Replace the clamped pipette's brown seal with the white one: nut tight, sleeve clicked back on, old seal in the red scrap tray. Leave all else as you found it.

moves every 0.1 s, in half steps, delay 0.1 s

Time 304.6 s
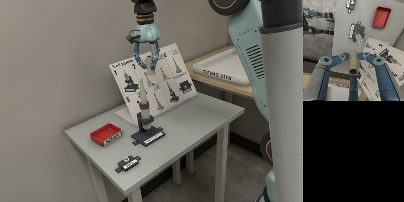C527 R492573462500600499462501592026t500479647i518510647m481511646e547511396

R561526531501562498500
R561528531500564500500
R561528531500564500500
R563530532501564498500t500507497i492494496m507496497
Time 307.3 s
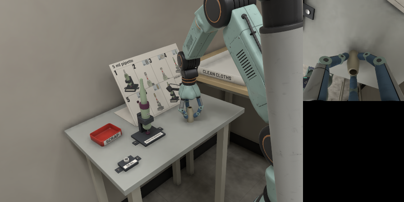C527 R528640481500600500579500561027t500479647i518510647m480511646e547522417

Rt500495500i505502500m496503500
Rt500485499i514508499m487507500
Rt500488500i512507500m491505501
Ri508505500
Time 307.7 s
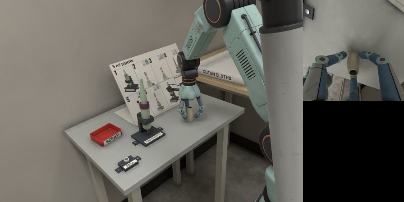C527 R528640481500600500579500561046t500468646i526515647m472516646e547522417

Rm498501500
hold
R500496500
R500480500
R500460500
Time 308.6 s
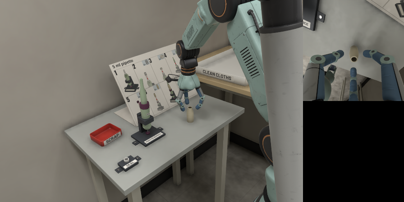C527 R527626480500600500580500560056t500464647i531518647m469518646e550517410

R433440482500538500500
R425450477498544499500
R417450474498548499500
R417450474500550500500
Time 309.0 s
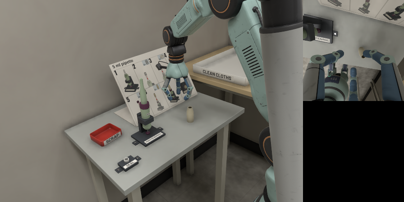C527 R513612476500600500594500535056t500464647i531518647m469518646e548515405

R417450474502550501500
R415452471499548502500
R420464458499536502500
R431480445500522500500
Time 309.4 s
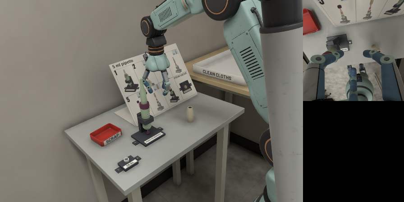C527 R495601470500600500600500499056t500464647i531518647m469518646e543515402

R445494445500510496500
R459504453497504489500
R473510471497502479500
R484514488496500469500
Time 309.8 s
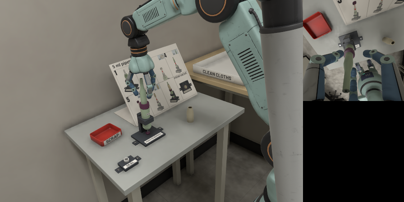C527 R482599459504600500599496488056t500464647i531518647m469518646e539516399

R490518496494498464500
R493520500494500461500
R493528500494500456500
R493536500496500457500
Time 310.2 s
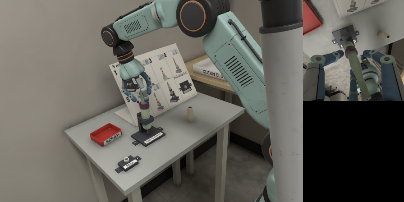C527 R480602457530595496595470489056t500464647i531518647m469518646e527526405

R494536501498500473500
R500532500
R503520499
R500508500
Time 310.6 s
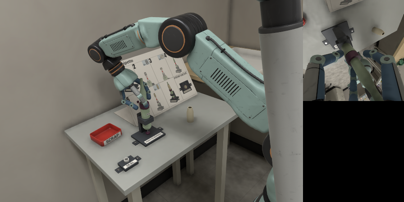C527 R480609457550587494586450489056t500464647i531518647m469518646e517537410

hold
hold
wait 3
Rt500505500i495497500m504498500
hold
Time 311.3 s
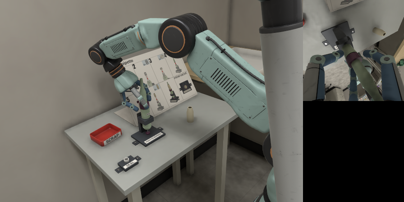C527 R480610457549587494586450489056t500464647i531518647m469518646e517537410

Rt500505500m504498500
Rt500505500i495497500m504498500
Rt500505500i495497500m504498500
Rt500505500i495497500m504498500
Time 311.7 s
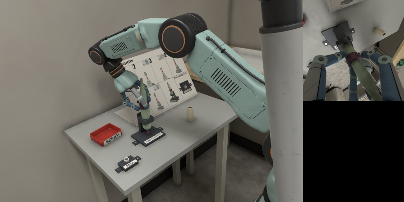C527 R480610457549587494586450489044t500470647i526515647m473515646e517537410

Rt500501500i495497500m504498500
Ri500500499m504498500
Rt500505499i495497498m504498499
Rt500515495i483490492m515491493
Rt500525489i471483483m527485484
Rt500530483i463479474m534480476
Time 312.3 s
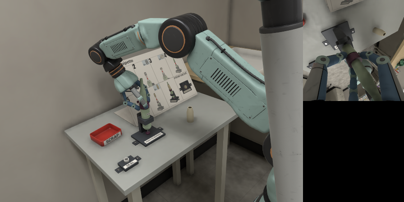C527 R480611457549587494586451489035t500474647i522513647m477513646e517537410

R503500499498490499500t500529484i464479474
R503498499498474499500m534482477
R502496497499464497500t500527485
R503496495499456497500m537485477
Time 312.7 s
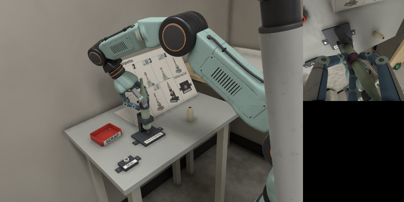C527 R480611457549587500587451500033t500476646i520513646m476509646e517536409

R503498495499452497500i467479475m538488476
R504498493500450500500m540491477
R507498493500450500500t500526486i470476475m541493477
R508498495501448498500t500524488i468474473m541494477
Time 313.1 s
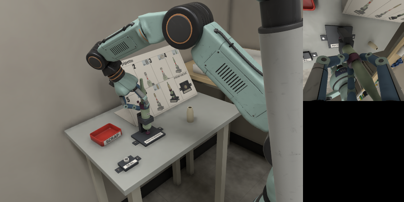C527 R479610457546587516582451529031t500479644i519515647m475505645e520530403

R507498497499452497500
R507500500501456498500i467476473m540494477
R506500501501468498500
R505500503501484498500
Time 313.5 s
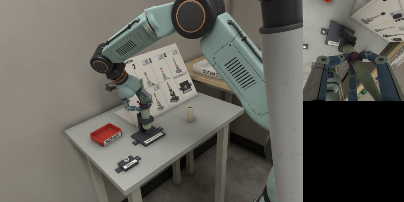C527 R480610456538587531568451554031t500479644i523511647m478510645e525523397

Rt500523489i463480473
Ri462480472
hold
R503500507500488496500t500519491i465482476m534493480
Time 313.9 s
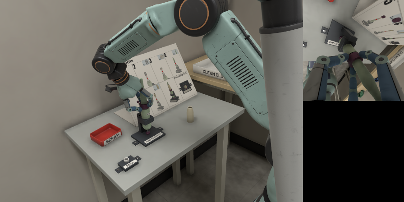C527 R480610456537587532566451557031t500479644i523511647m478511645e527522396

R504500505501464498500t500517493i468484479m532494483
R508500503501438498500t500515494i469484480m531496484
R510498504501412498500t500514495i471485482m531497485
R510500504501396498500t500513495i471486482m529497486
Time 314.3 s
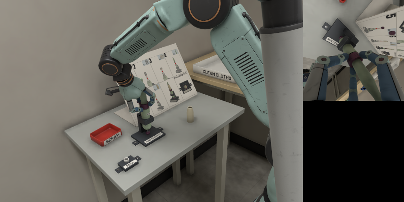C527 R480610455524587543543451576032t500478644i523511647m478511646e531517393

R510500504500390500500t500513495i472486483m529498486
R508500505500400500500t500512496i473487484m529498487
R506500506503418499500m528498487
R503500507503432499500t500511496i472488484m528497487
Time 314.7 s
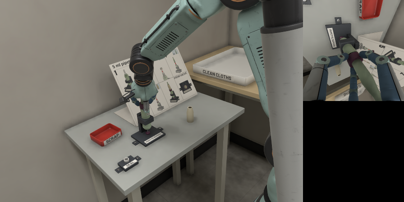C527 R481610456488587547479451585033t500478645i524511647m479513646e548508386

R503500507500438500500
R503500507500444500500i473488485m527494487
R501500506502450501500
R500500507502452501500
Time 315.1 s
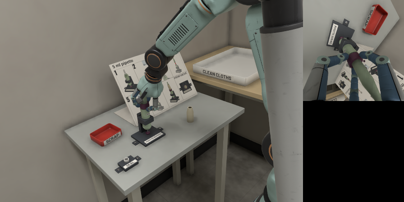C527 R482610456469588537445452568033t500478645i523512647m479516646e553506384

R500500507502452501500
R500500507502450501500t500510497i472489485m526492486
R500500507502440501500
R499500509503432502500
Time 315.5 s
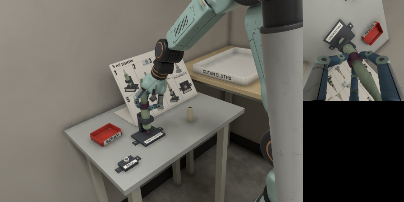C527 R482610456457588523424452543033t500478645i523512647m479516646e554506386

R497500508502428504500
R496500510501414503500
R494500510501396503500i472490485m526491487
R494498510501388503500
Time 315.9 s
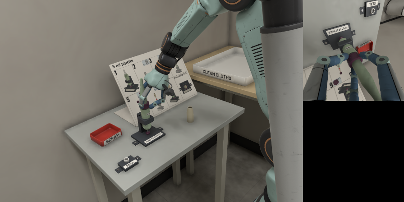C527 R482610457451587495413451492034t500477645i522512647m479515646e551510394

R492500509498388503500m526491486
R490500508498386503500
R490500505498388503500
R489500503498392503500
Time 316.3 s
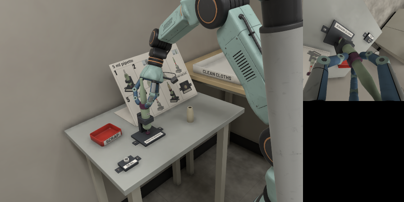C527 R482610458471587460448451430034t500477646i522513647m478515646e542521412

R488498500498396503500
R492498497498416503500
R495500497497440501500
R497498498497464501500t500510497i471489484
